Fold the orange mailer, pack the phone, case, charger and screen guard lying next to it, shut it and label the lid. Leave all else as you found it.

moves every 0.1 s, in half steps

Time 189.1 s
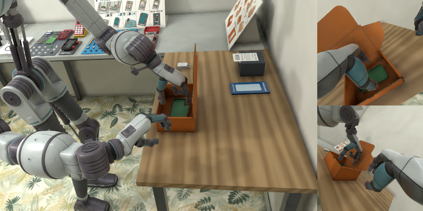C538 R482665418556570543556429543039t521528653i530587655m506588655e335654418 L496670470501600500403501522053t521493653i521392655m508446592e420649575

L473466503e500502500
hold
hold
hold
hold
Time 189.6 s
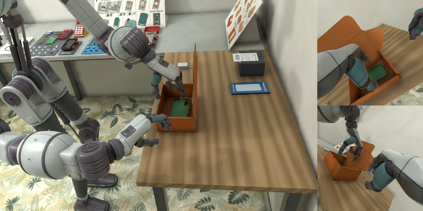C538 R482665418556571543556429543039t521528653i530587655m506588655e335654418 L493666470500600500403500522053t521493653i521392655m508446592e420649575

hold
L505500549500520500500t500504500i500495500
L510498599500538500500t500508500i500492500
L515496635499548502500t500511500i500490500e502456671
L514494634499550502500t500511500i500490500e501442670
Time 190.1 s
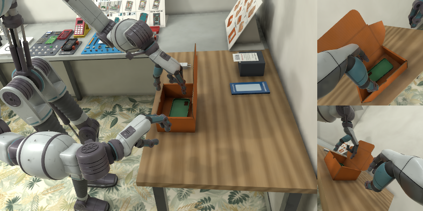C538 R482665418556570544556429543039t521528653i530587655m506588655e335654418 L494666485501600501409500542065t521500654i521384655m508446592e420645594

L514494631499550502500t500511499i500490499e499430666
L512496627499550502500t500510498i500491498
L512496627499550502500
L512494630499552502500
L515496629497550503500
